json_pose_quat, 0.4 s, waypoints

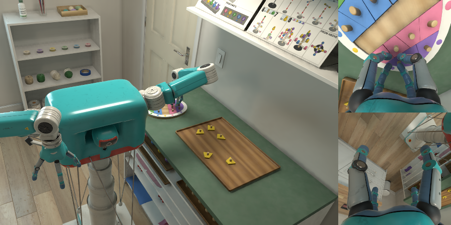R 340 -245 323, 0 0 -100, 0 100 0, 126, tips 0 -73 123, 72 0 123, 0 72 123, -72 0 123. L -215 573 61, -1 0 -100, -98 22 1, 21, tips 0 17 123, 17 0 123, 0 -17 123, -17 0 123. Base. Camera 1119 -318 1094, -69 44 -57, 48 87 9
{"right": {"position": [0.340, -0.245, 0.323], "rotation": [0.000, 0.001, -1.000, -0.002], "gripper": 0.126, "thumb": [0.000, -0.073, 0.123], "index": [0.072, 0.000, 0.123], "middle": [0.000, 0.072, 0.123], "ring": [-0.072, 0.000, 0.123]}, "left": {"position": [-0.215, 0.573, 0.061], "rotation": [0.004, 0.624, -0.781, -0.006], "gripper": 0.021, "thumb": [0.000, 0.017, 0.123], "index": [0.017, 0.000, 0.123], "middle": [0.000, -0.017, 0.123], "ring": [-0.017, 0.000, 0.123]}, "base": [0.000, 0.000, 0.000]}

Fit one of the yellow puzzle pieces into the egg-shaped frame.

{"right": {"position": [0.341, -0.245, 0.323]}, "left": {"position": [-0.075, 0.619, 0.079], "rotation": [0.004, 0.610, -0.792, -0.004], "gripper": 0.020, "middle": [0.000, -0.018, 0.123]}}
